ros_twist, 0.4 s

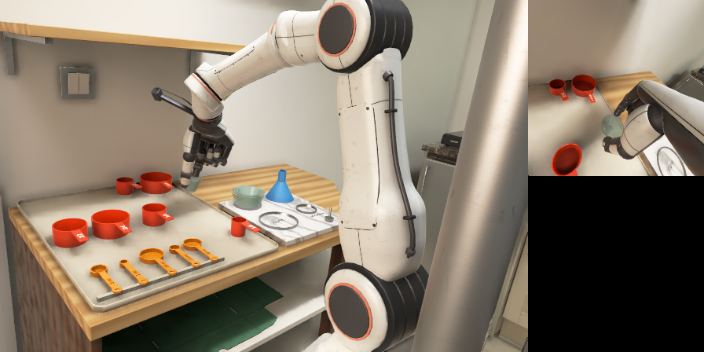R 674 -188 991, 18 11 -98, 50 -86 -1, 35, tips 21 27 176, 21 104 178, 9 63 94, -14 59 84, -30 58 76. Base. Camera -110 490 1328, 60 -75 -30, -76 -64 9

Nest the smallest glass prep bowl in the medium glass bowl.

twist: {linear: {x: -0.123, y: -0.240, z: 0.002}, angular: {x: 0.01, y: -0.01, z: -0.35}}
gripper: {position: 0.020}
thumb: {thumb_x: 0.000, thumb_y: 0.000, thumb_z: 0.000}
index: {index_x: 0.000, index_y: 0.000, index_z: 0.000}
middle: {middle_x: 0.000, middle_y: 0.000, middle_z: 0.000}
ring: {ring_x: 0.000, ring_y: 0.000, ring_z: 0.000}
little: {little_x: 0.000, little_y: 0.000, little_z: 0.000}
cmd_vel: {linear: {x: 0.000, y: 0.000}, angular: {z: 0.000}}
